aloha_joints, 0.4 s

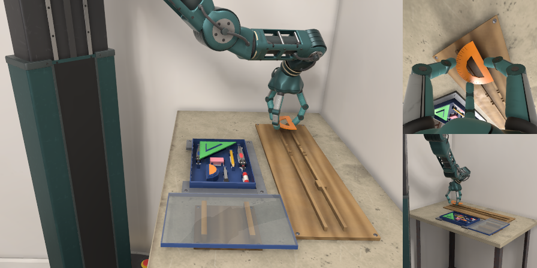R joints -61 39 48 39 -94 80, 258 459 38, 0 0 -100, 95 -32 0, 62, tips 0 -38 152, 34 20 152, -34 20 152. Torso joints 736. Base. Camera 722 -433 427, -60 69 -41, 75 66 2
[-1.059, 0.675, 0.841, 0.688, -1.648, 1.392, 0.42, 0.000, -0.038, 0.152, 0.034, 0.020, 0.152, -0.034, 0.020, 0.152, 0.736, 0.000, 0.000, 0.000]

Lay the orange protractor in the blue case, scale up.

[-1.059, 0.667, 0.896, 0.691, -1.684, 1.423, 0.32, 0.000, -0.032, 0.151, 0.025, 0.014, 0.150, -0.027, 0.016, 0.151, 0.736, 0.000, 0.000, 0.000]
